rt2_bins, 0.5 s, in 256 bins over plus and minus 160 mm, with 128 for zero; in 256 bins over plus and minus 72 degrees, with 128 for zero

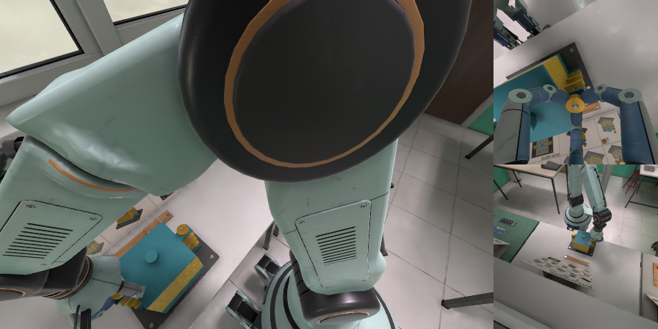R 271 267 140, 0 0 -100, 82 58 0, 22, tips 0 -19 131, 16 8 131, -16 11 131. Base. Camera 27 150 631, 41 -50 -77, -77 -63 0

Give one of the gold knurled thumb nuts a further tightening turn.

0 128 128 128 128 128 35 244 128 131 125 123 126 123 132 123 123 128 128 128
